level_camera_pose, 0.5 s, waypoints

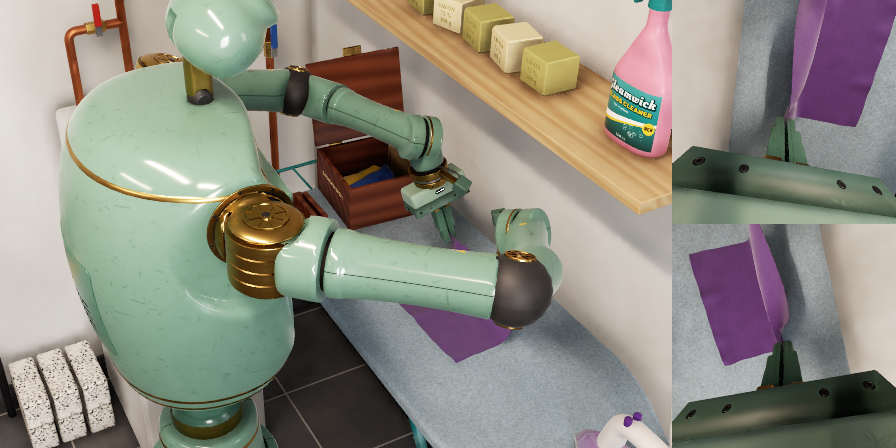R 283 1047 1254, 4 92 38, 88 -21 42, 2. L 195 1041 1437, 29 96 -4, -87 24 -43, 2. Base. Camera 2016, -1 58 82, 100 1 0
R571762564504592538588479542002 L549760609529596496413524457002 B500500500

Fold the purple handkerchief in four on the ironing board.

R563765559510591540586472543004 L539764603536593502416534458000
